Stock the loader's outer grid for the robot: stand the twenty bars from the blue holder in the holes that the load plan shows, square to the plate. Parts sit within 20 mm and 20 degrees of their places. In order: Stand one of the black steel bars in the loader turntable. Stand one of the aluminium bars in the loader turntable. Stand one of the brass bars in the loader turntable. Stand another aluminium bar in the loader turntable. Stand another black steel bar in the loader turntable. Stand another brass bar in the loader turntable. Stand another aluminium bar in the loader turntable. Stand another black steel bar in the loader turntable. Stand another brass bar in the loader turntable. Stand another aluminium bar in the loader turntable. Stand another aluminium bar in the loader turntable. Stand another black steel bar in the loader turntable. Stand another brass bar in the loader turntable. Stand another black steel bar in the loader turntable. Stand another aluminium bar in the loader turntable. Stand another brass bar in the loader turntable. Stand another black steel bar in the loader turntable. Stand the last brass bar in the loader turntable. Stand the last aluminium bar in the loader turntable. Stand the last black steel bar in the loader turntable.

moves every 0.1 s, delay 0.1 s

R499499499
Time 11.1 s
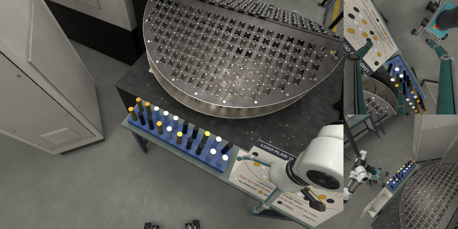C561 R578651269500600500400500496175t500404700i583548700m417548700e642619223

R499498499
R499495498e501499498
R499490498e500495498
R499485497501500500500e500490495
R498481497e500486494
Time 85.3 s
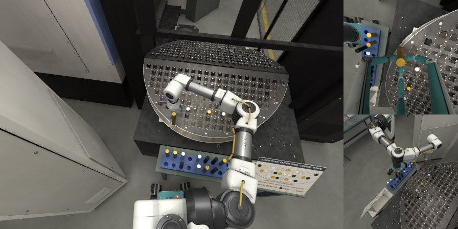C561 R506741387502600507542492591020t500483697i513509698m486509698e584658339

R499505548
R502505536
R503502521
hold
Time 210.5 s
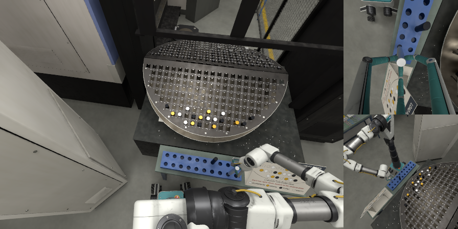C561 R609778306500600501542499591020t500484697i514510699m486509698e647648251

R485443544501505500500
R483452555502506499500
R482459561503507499500
R481466565503506499500
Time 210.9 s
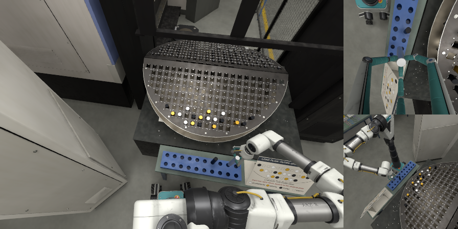C561 R605760320500600502547498589020t500484697i514510699m486509698e647647250

R480470568503506500500
R480473569502506500500
R480474570502507500500
R481476570503507499500i448468465m551472467e485525556
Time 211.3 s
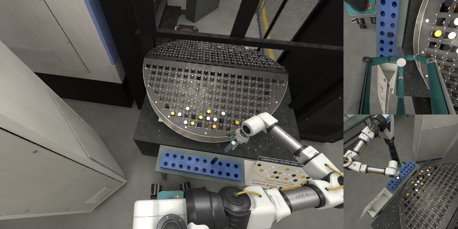C561 R599751341501600504552496585020t500484697i514510699m486509698e646656264

R483480570503507499500
R488488570503506499500
R494496567502505499500
R499502556
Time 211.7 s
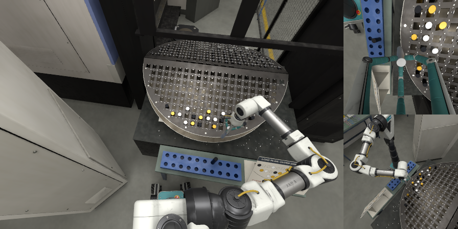C561 R595747364501600506559494581020t500484697i514510699m486509698e641665281

R501505542
R502503524
R500501511
hold
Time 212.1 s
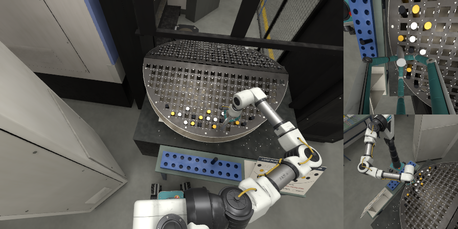C561 R596748377502600506560494580020t500484697i514510699m486509698e635669292

R499498500502500500500t500538483m552473467
hold
hold
hold
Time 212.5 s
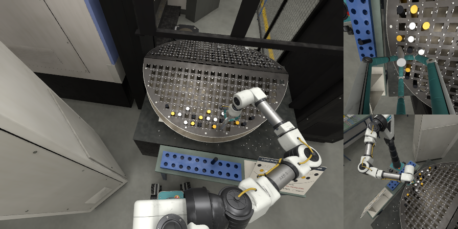C561 R596749378502600508560493580020t500484697i515510699m486509698e635669293

hold
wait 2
R499497497
hold
hold
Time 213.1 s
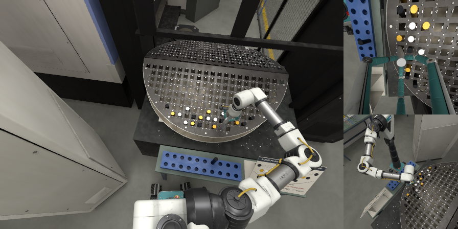C561 R596748378502600508560492580020t500484697i515510699m486509698e635669293

hold
Ri447469465
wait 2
R497502499501500499500
R496506500502500498500
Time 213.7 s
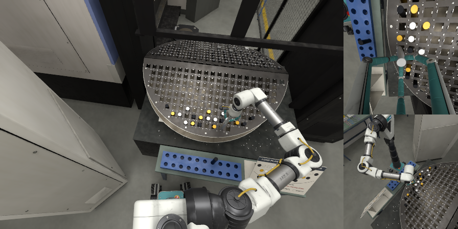C561 R596748377502600508560492580020t500484697i514510699m486509698e635669292

R496508500
R498507502t500537484m553473466
R499504504
R500502506502500499500
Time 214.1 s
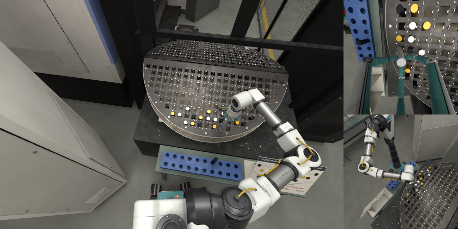C561 R595751378503599509560490579020t500484697i514510699m486509698e635670293

R499505501505500499500
R498512493510501498500
R497525486514501498500
R497537483517500497500
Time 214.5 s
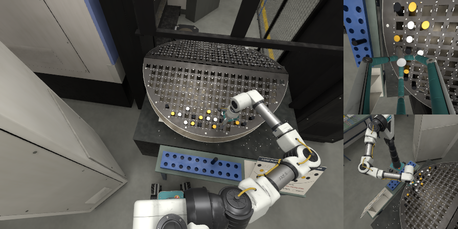C561 R596754379504599514560486579020t500484697i515510699m486509698e636671291

R496548486517500498500
R496555491516499498500
R497553498512500499500
R499547504
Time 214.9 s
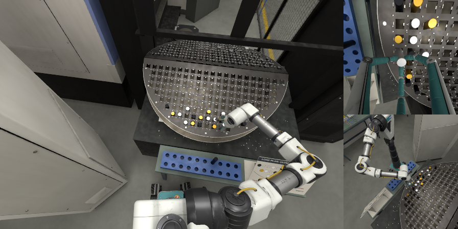C561 R595768377507595530560471575020t500484697i515510699m486509698e639673284

R500536506
R500525505
R499513503i446470464m553473466
hold
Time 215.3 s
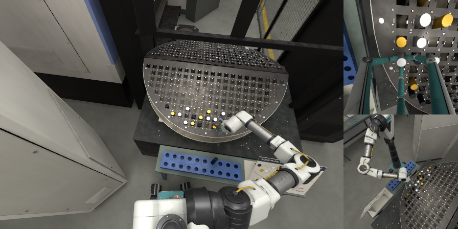C561 R595781378508593536560467573020t500484697i515510699m486509698e637678285

hold
hold
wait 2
R499500499t500519494i470483487m529485487
Rt500500499i500500501m500500501
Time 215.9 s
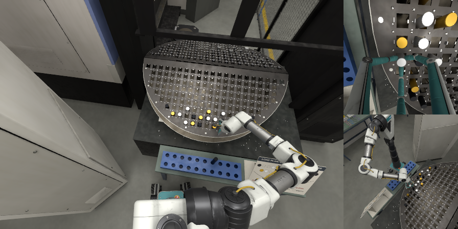C561 R595783379508593536560467573021t500484697i514510699m486510698e636679286

Rt500499500i501500500m499500500
R499497499t500499500i501501500m499501500
R498484494t500499500i501501499m499501499
R497470487499499500500t500498500i501501500m499501500
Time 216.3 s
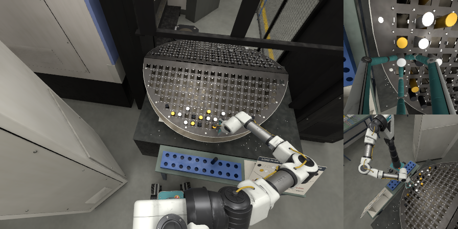C561 R596783379508593536560467573026t500482697i517511700m484511699e636679286

R493466472496497500500t500492501i507503500m493504500
R490473457492495500500t500490501m493503500
R486490446488494501500t500494502
R485505441486493501500i502500500m498500500
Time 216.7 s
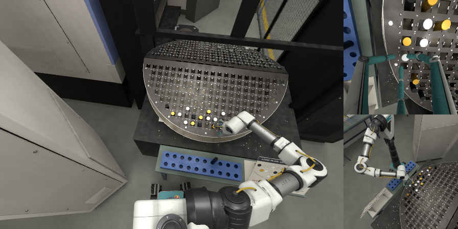C561 R594774370507594532557470576042t500473698i523514700m477514699e639674282

R484516439485492501500
R484520439485491501500
R484523440485491502500
R484526441485491502500
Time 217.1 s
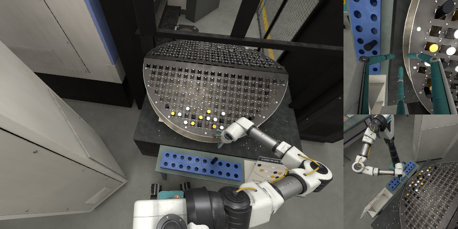C561 R589779350503598518550483585043t500473700i524514700m476514699e641672278

R485528444485492502500t500499500
R486529449487493501500e498508500
R488526458491495501500e498506500
R491521469
